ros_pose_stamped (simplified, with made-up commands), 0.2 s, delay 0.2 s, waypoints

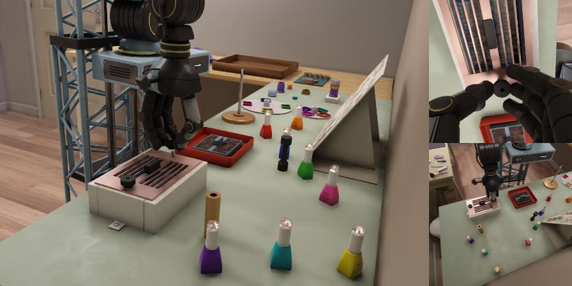R 438 -305 111, -2 0 -100, -100 7 2, 21, tips 0 -21 175, 30 16 177, 0 24 178, -30 16 177. Camera 921 -913 407, -49 79 -36, 84 54 6
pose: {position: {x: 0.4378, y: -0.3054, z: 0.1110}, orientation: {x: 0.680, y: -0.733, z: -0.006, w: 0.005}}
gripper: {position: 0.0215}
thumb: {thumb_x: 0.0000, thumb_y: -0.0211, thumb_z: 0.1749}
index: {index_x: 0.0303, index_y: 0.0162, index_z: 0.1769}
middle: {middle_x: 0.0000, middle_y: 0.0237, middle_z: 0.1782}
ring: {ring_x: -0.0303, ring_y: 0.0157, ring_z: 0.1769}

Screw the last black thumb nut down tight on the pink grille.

pose: {position: {x: 0.4388, y: -0.3044, z: 0.1111}, orientation: {x: 0.679, y: -0.734, z: -0.006, w: 0.006}}
gripper: {position: 0.0072}
thumb: {thumb_x: 0.0000, thumb_y: -0.0171, thumb_z: 0.1729}
index: {index_x: 0.0303, index_y: 0.0175, index_z: 0.1769}
middle: {middle_x: 0.0000, middle_y: 0.0163, middle_z: 0.1761}
ring: {ring_x: -0.0303, ring_y: 0.0169, ring_z: 0.1766}
